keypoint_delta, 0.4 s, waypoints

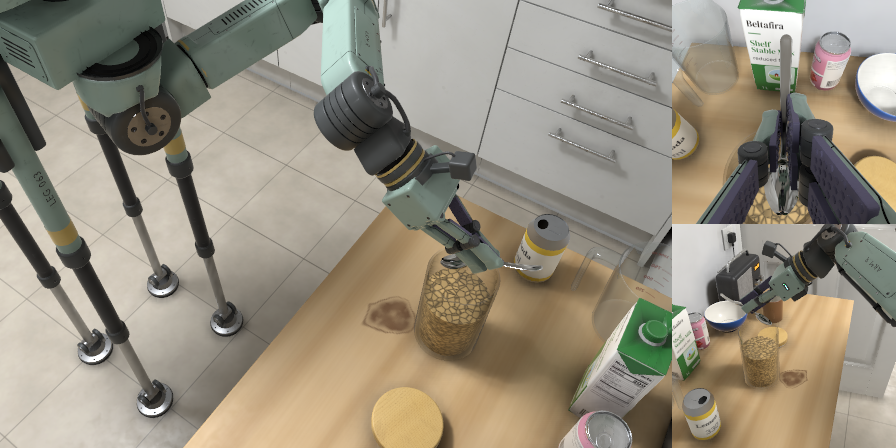R 192 611 442, 68 63 -37, -47 0 -88, 5. Camera 842, 1 78 63, 100 -1 0

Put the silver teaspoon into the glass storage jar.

R506503504503494498509494506
